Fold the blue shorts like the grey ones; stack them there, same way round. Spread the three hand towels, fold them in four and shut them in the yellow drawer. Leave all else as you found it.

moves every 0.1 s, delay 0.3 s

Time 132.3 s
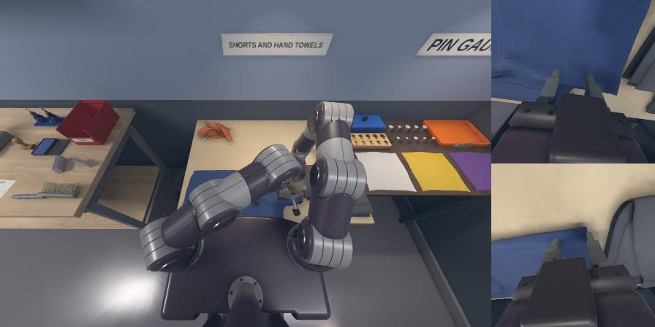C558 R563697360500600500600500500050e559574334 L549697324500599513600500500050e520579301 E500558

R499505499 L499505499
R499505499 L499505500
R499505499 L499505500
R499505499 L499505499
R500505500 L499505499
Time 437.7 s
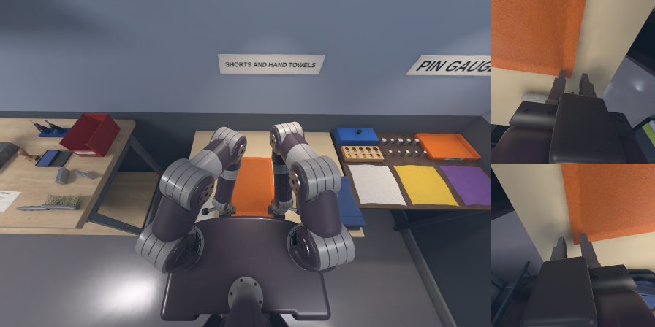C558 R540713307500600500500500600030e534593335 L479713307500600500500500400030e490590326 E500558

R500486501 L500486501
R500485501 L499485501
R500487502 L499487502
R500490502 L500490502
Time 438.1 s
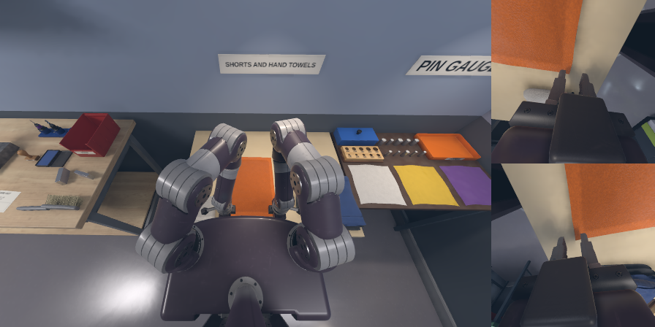C558 R540708307500600500500500600030e533588334 L479709307500600500500500400030e490586325 E500558

R499494501 L500494501
hold
R500499499
hold
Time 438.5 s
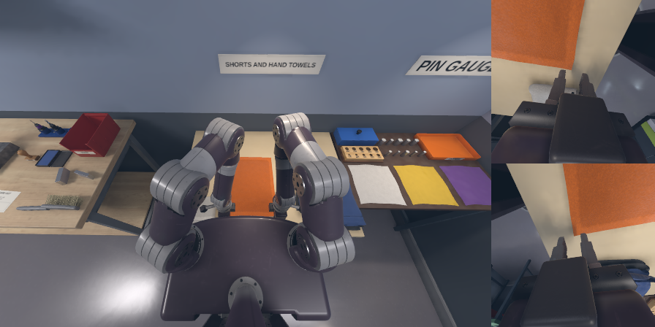C558 R540703308500600500500500600030e534582333 L479704308500600500500500400030e489580324 E500558

R500499500 L500499500
R498496508 L501496508500501500500
R497493518500500500503 L502493518500501500503
R496490529 L503490530
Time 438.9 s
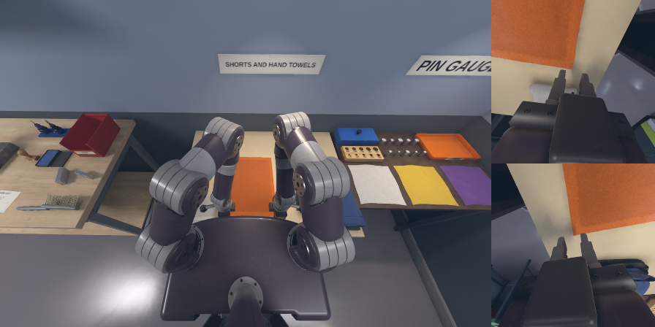C558 R540703308500600500500500600030e534581333 L479704308500600500500500400030e488579324 E500558

R495488538 L503488538
R495488543 L503488542
R496490543 L503490543
R497494542 L503493542
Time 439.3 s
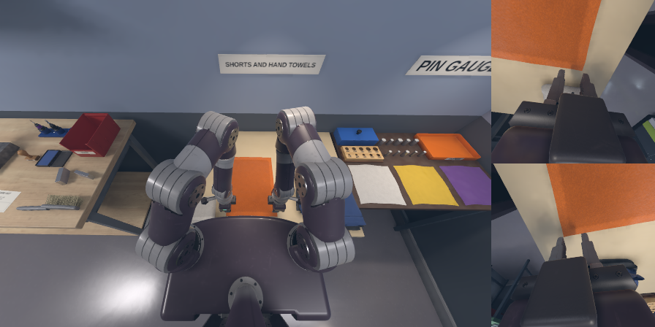C558 R539700317500600500500500600033e535576332 L480701317500600500499500400033e485575325 E500558

R497497542500500501500 L503496542
R498498533500500500500e503501510 L503498533e496502504
R500499522e501500506 L501500521e496504505
R500500515 L500500515
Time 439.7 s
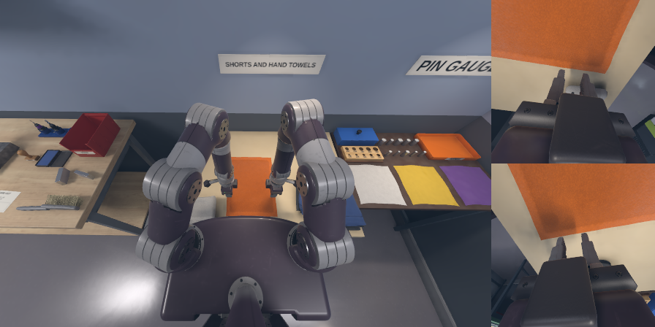C558 R538697335500600500500500600033e538570331 L482697335500600499499499400033e479570327 E500558

R501500513 L500500513
R499499513 L500499514
R498499515 L500499516
R499500526 L499500526
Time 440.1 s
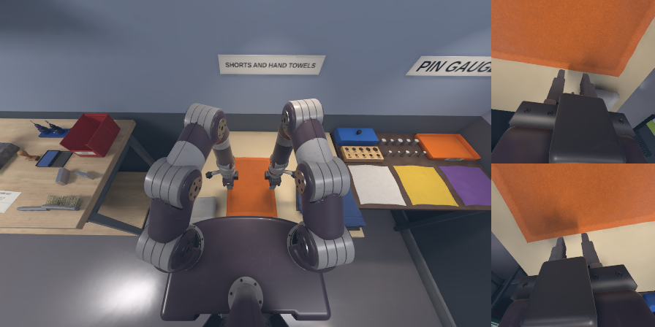C558 R538698345500600499500501600033e539571333 L482698345500600499499499400033e477572329 E500558

R500501537 L499501537
R500502544 L499502543
R500502545 L499502545
R500502544 L499502544
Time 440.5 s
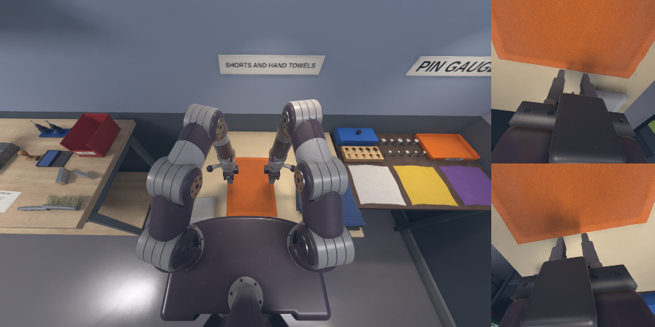C558 R538698354500600500500500600033e539573335 L482698354500600499499499400033e476574332 E500558

R500502542 L499503543
R500505540 L499506541
R500509539 L499509539502500500500
R500517538502500501500 L499516538
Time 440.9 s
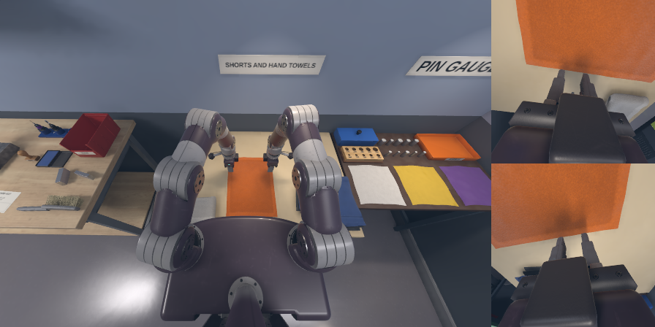C558 R538700373500600499500501600033e541580339 L482700373500600499499499400033e473582336 E500558

R500523536 L500523536502500500500
R500523530502500500500 L500523530
R499518522 L500519523502500500500
R499510511 L500511512
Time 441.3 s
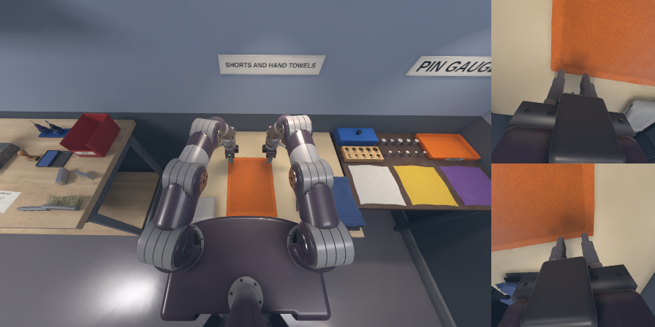C558 R538705390499600500500500600033e542593343 L482705390500600500499500400033e472595341 E500558

R500504503
hold
hold
R499499499
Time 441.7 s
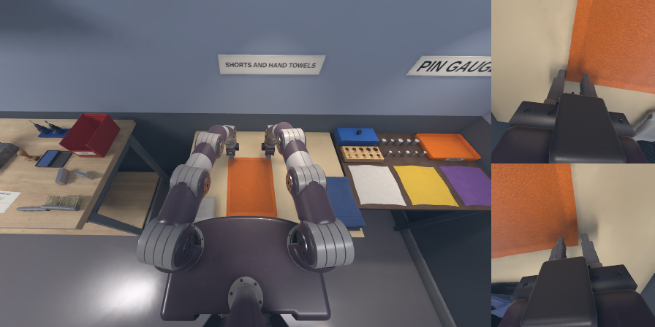C558 R538712398500600501500499600033e542609344 L482712398500600501499501400033e471612342 E500558

hold
R499502499 L499503499
R499509499 L499510501499500500500
R499512499499500500500 L499512502498499500500
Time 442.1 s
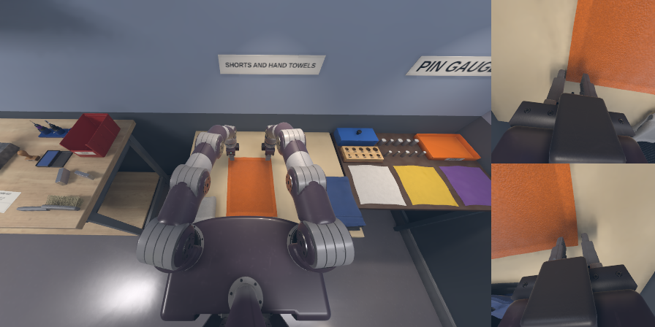C558 R538712398500600501500499600033e542609344 L482712398500600502499502400033e471612343 E500558

R500507499
hold
hold
hold
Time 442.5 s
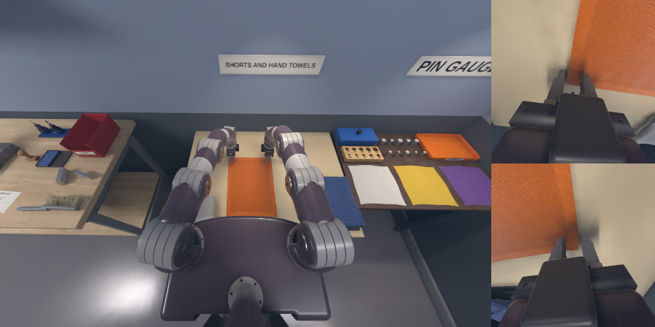C558 R537716398500600500500500600033e542614344 L482716399500600499500499400033e470619342 E500558

L500499498
hold
L500499498
hold
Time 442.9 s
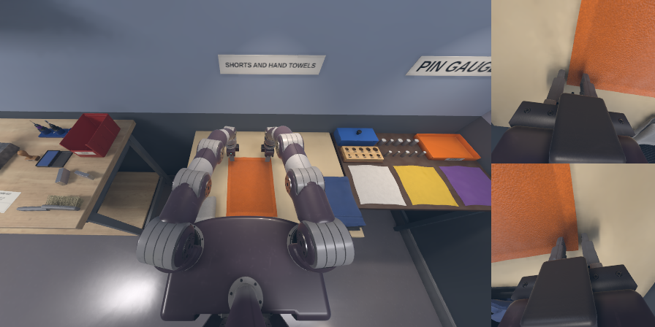C558 R538716398500600500500500600033e542614344 L482716399500600500500500400033e470620342 E500558

hold
L500499498
R500501499 L500501498
R500504499 L500503498
R500505498 L499505498
